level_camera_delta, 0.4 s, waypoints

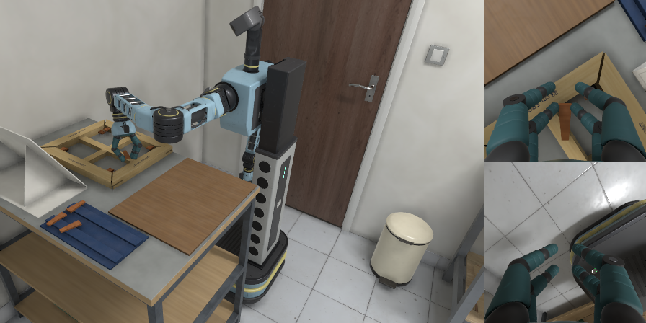R 125 1261 1701, 0 100 0, 44 0 -90, 20, tips 19 -18 131, 19 18 131, -19 18 131, -19 -18 131. L -373 711 1114, 15 94 -31, -89 0 -45, 27, tips 19 22 131, 19 -22 131, -19 -17 133, -19 16 133. Base. Camera 1634, 4 53 85, 100 -8 0

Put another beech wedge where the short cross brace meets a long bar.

R500500500500500500501t500500500i500500500m500500500r500500500 L459509601500572501499i500500500m500513497r500488497 B500500500
